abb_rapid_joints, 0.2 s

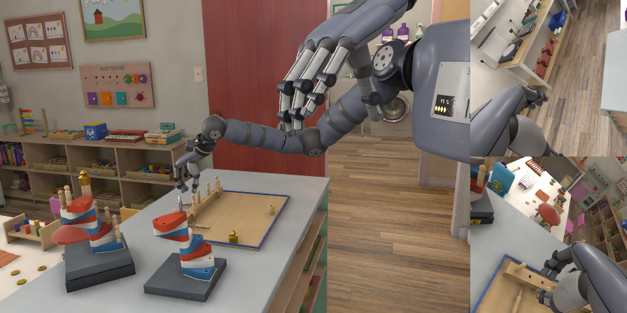R joints 23 40 -1 82 13 -80 40, 563 -543 146, -3 -3 -100, 68 -73 0, 20, tips 15 29 125, 24 64 125, 6 64 125, -10 40 66, -21 39 59. L joints 97 47 -67 114 72 -98 61, 519 178 466, 0 0 -100, -100 0 0, 96, tips 15 12 123, 21 -106 124, 4 -106 125, -13 -107 122, -28 -104 102. Torso joints 794. Base. Camera 760 546 541, -30 -92 -26, -95 32 -5
T_ROB_R: MoveAbsJ [23.0,39.9,-1.0,82.4,12.5,-80.1,40.5], vmax, fine, tool0;
T_ROB_R: g_MoveTo 19.9;
T_ROB_R: Set_thumb [15.2,29.4,124.5];
T_ROB_R: Set_index [23.7,64.2,125.2];
T_ROB_R: Set_middle [6.2,64.4,125.2];
T_ROB_R: Set_ring [-9.7,39.9,65.7];
T_ROB_R: Set_little [-21.1,38.8,59.3];
T_ROB_L: MoveAbsJ [97.1,47.0,-66.8,113.6,71.9,-98.1,61.2], vmax, fine, tool0;
T_ROB_L: g_MoveTo 96.0;
T_ROB_L: Set_thumb [15.1,12.0,123.1];
T_ROB_L: Set_index [21.1,-105.7,124.2];
T_ROB_L: Set_middle [4.0,-106.2,125.3];
T_ROB_L: Set_ring [-12.5,-106.9,121.5];
T_ROB_L: Set_little [-28.1,-104.4,102.2];
Set_torso [793.7];
Set_base [0.0,0.0,0.0];

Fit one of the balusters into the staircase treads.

T_ROB_R: MoveAbsJ [18.3,41.6,2.8,78.1,16.7,-70.9,37.0], vmax, fine, tool0;
T_ROB_R: g_MoveTo 19.7;
T_ROB_R: Set_thumb [15.1,29.8,124.7];
T_ROB_R: Set_index [24.2,64.1,125.7];
T_ROB_R: Set_middle [6.3,64.3,125.2];
T_ROB_R: Set_ring [-9.8,39.9,65.8];
T_ROB_R: Set_little [-20.9,38.9,59.4];
